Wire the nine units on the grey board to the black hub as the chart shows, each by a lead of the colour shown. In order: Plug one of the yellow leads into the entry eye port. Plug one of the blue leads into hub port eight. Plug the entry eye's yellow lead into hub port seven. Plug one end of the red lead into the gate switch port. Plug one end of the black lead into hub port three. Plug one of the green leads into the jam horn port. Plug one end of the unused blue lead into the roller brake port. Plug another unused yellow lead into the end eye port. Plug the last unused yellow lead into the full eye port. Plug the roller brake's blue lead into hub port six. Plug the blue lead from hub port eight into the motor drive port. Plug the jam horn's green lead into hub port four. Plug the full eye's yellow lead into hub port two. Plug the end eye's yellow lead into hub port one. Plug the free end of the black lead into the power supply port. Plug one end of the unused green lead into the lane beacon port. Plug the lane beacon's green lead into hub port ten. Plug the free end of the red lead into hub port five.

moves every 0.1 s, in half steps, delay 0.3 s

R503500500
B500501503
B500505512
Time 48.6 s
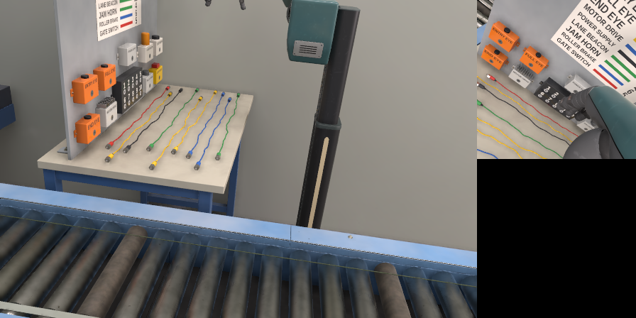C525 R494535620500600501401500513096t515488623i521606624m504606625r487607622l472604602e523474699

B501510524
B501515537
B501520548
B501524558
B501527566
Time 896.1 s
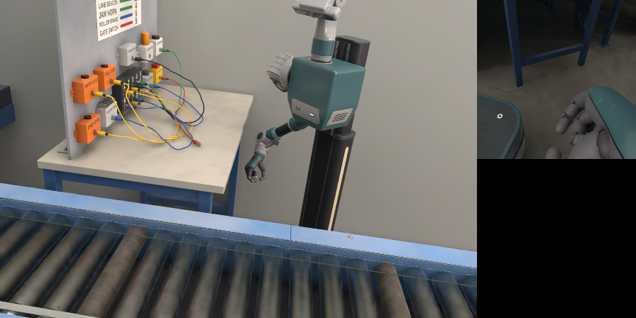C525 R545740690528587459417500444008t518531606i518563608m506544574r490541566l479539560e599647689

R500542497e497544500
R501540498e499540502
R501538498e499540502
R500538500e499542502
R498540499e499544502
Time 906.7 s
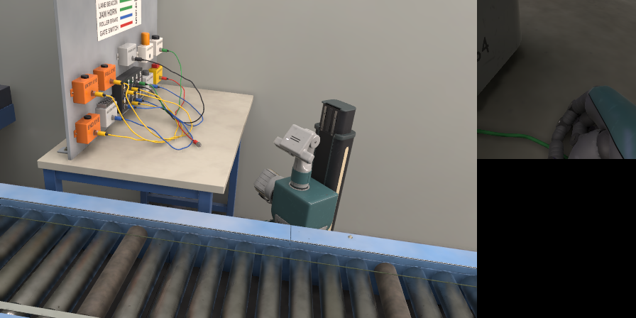C525 R550869687527586457415500447000t518539606i519550607m506544566r490541559l479541554e597770686

Rt500502499i500498499m500500498
Ri500499499m500500501r500500501l501500501
Rm500500502r500499502l501499502
Rm500499503r500499502
R502500501t500501499m500499503r500499502l500499502
hold
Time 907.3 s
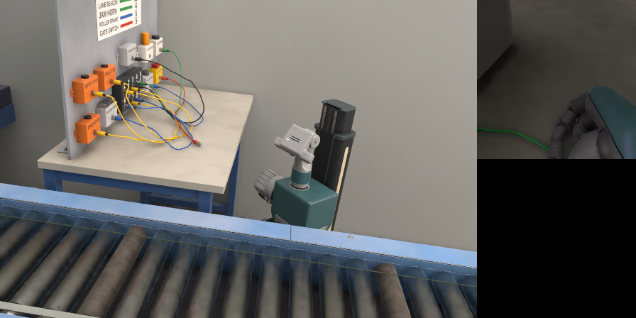C525 R549869689527586457415500447000t518539606i520551607m506545565r490542558l479541553e596770686

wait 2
R500498500t500501500i500500499m500500501r500500501l501500501
R501496496t500497500i499505500m500500502r500500502l501500502
R513494477t500492502i498511501m500500505l500500502
R527496455t500492501i498512501m500500505r500500502
R535504444m500500504r500500502l500500502
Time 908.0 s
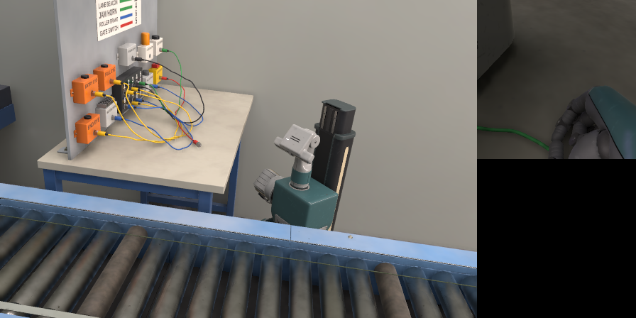C525 R550868689527586457415500447000t518539606i520551607m506543568r490541561l478540555e596770686

R533510447r500500502e529490479
R518514466r500500502e511492496
R507516488l500500501e495500506
R500516500r500499501e488506506
R500514500r500499501e490508503
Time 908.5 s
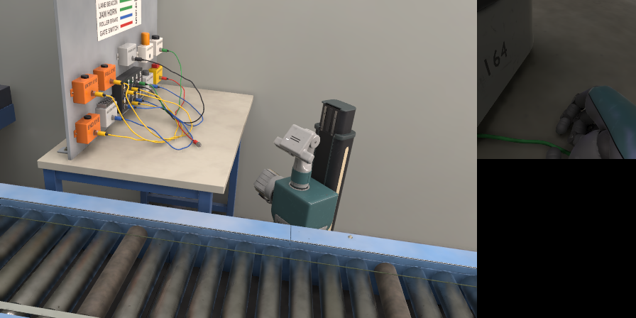C525 R556869678527586457415500447008t518531607i518564608m506543574r490541564l478540558e604767681

Rl501499501e494504501
Rr500500501
hold
hold
R500506500t499505500i500496501
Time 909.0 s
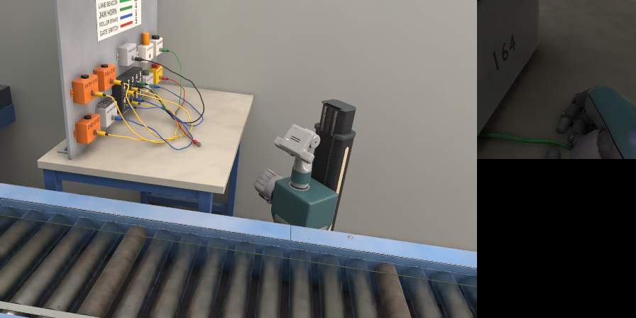C525 R557872677527586457415500447009t518530606i518564607m506543574r490540566l479539560e602768682

hold
hold
R503508500i500495500
hold
hold
Rt500503500i501495500
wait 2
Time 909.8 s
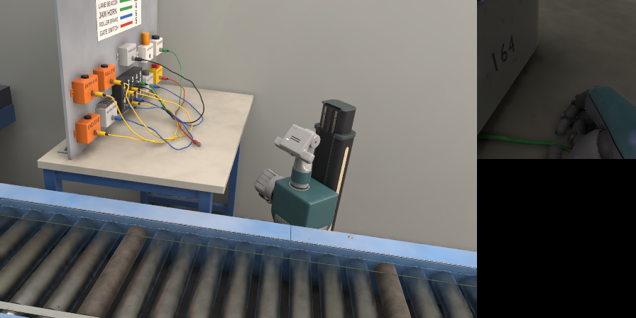C525 R556872677526586457415500447003t518534606i518561608m506543574r490540566l479539560e602768682

Rt499503500i500495500
hold
Ri500495500
Rt499503500i500495500
hold
Rt499503500i500495500
Rt499503500i501495500
Rt499504500
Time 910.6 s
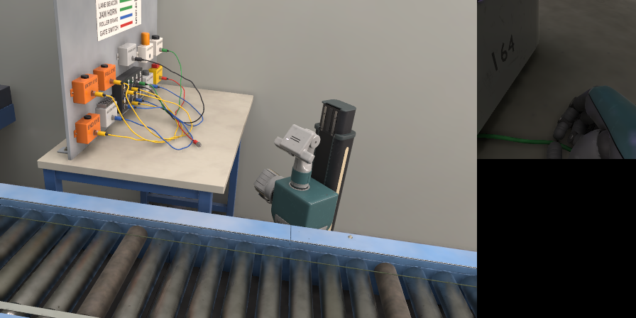C525 R556872677527586457415500447000t518537606i519555608m507543574r490540566l479539560e602768682

Ri501496500
Rt499504500i501495499
Rt499501499i500499499
Rt499504497i500496497m500500499r500500499l500500499
Rt499507496i500493496m500500497r500500497l500500497
Rt500508496i501492496l501500497
Rm500500497r500500497
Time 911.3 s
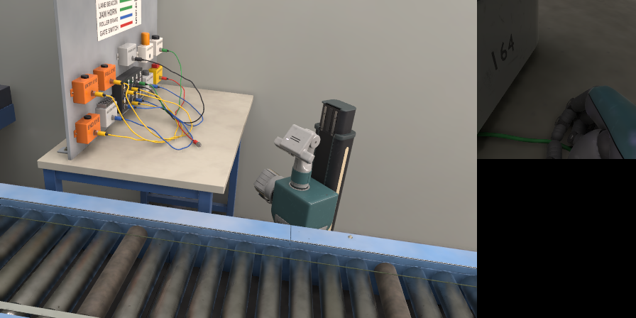C525 R556872677527586457415500447000t519538606i520553608m506543574r490540566l479539560e602768682

Rm500500497r500500497l501501498
Rm500500497l501500498
Rm500500497r500500497l500500498
Rm500500497r500500497l500500498
Rm500500497l500500498
Rm500500497r500501497l500501498
Rm500500497l500501498
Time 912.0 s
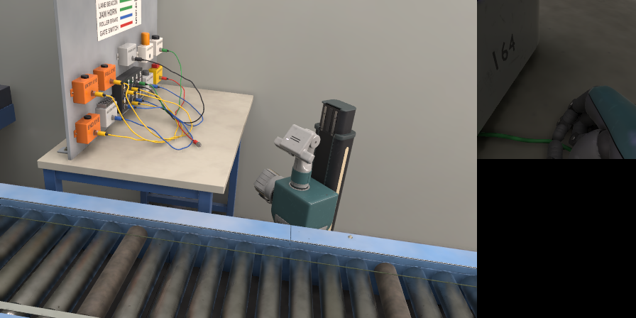C525 R556872677527586457415500447000t519538606i519552607m507544568r490540560l479539554e602768682

Rm500501498
Rr500501499l500501499
R502506501m500501499
R499506504r499501499
R494506511r499501499
R491506518r499502499
R486506525
R481506531r500501500
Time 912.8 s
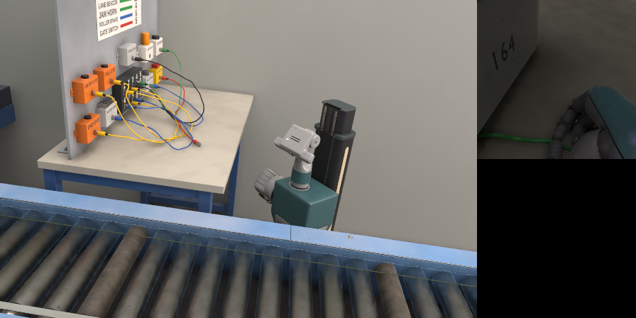C525 R556872677527586457415500447000t519538606i519552607m507545563r490542556l478541551e601768682

R476506537
R483506529
R483506529
R489506522
hold
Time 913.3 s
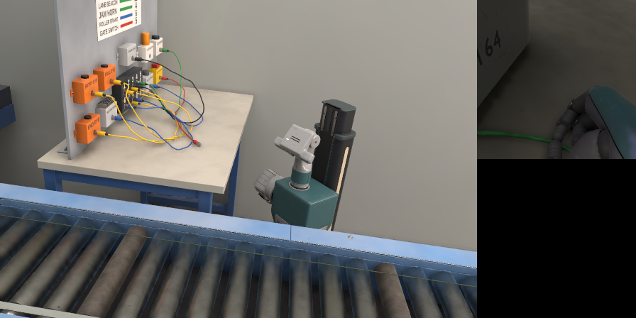C525 R553872682527586457415500447000t519538606i519552607m507545563r490543556l478541551e598769685

hold
hold
hold
hold
hold
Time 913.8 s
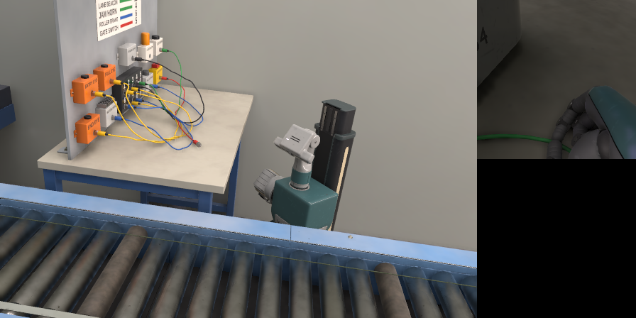C525 R552872685527586457415500447000t519538606i519552607m507545563r490543556l478541551e596770686

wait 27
R494506511
R488506516
R480506523502496501500
R473506525502490501500
R465506529502486501500
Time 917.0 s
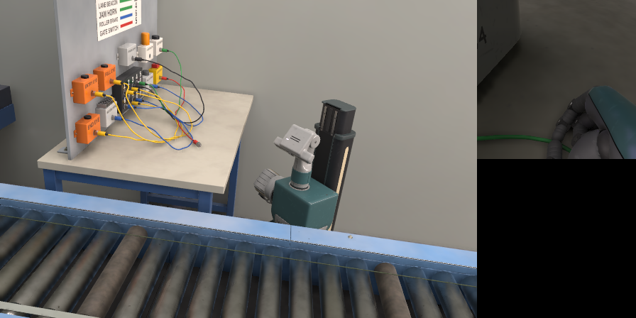C525 R551872686527586457415500447000t519538606i519552607m507545563r490543556l478541551e595770687

R461506531501486498500
R455506529501486498500
R452506526500486500500
R449506524502486501500
R449506521502486501500
